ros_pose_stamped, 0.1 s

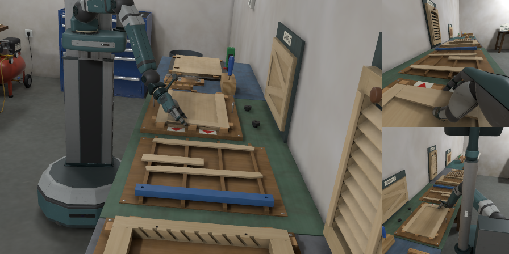R 657 465 25, 11 72 -69, 99 -15 0, 26, tips 15 19 124, 15 74 125, 6 45 63. Base. Camera 2255 266 643, -92 13 -37, 11 99 8
pose: {position: {x: 0.6566, y: 0.4645, z: 0.0249}, orientation: {x: -0.697, y: -0.599, z: -0.300, w: 0.256}}
gripper: {position: 0.0256}
thumb: {thumb_x: 0.0147, thumb_y: 0.0192, thumb_z: 0.1240}
index: {index_x: 0.0151, index_y: 0.0741, index_z: 0.1251}
middle: {middle_x: 0.0063, middle_y: 0.0454, middle_z: 0.0626}
base: {forward: 0.0000, left: 0.0000, turn_left: 0.000}

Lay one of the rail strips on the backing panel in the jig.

pose: {position: {x: 0.6570, y: 0.4657, z: 0.0237}, orientation: {x: -0.697, y: -0.599, z: -0.300, w: 0.256}}
gripper: {position: 0.0113}
thumb: {thumb_x: 0.0147, thumb_y: 0.0182, thumb_z: 0.1240}
index: {index_x: 0.0150, index_y: 0.0731, index_z: 0.1251}
middle: {middle_x: 0.0064, middle_y: 0.0455, middle_z: 0.0626}
